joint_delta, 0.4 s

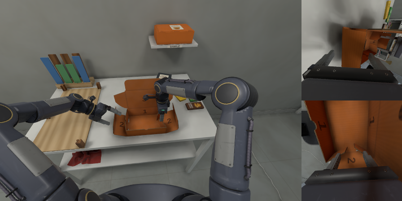R joints -10 49 15 80 -34 64 -57, 532 -59 87, 0 0 -100, 100 10 0, 70. L joints 37 38 23 91 13 57 -20, 499 224 89, 8 -70 -71, 7 -70 71, 110. Torso joints 493. Base. Head 0 45. Camera 54 1 689, 70 0 -71, 0 -100 0

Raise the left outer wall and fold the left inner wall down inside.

R502504499507498492500501 L465528500521500445514500 B500500500 E501500
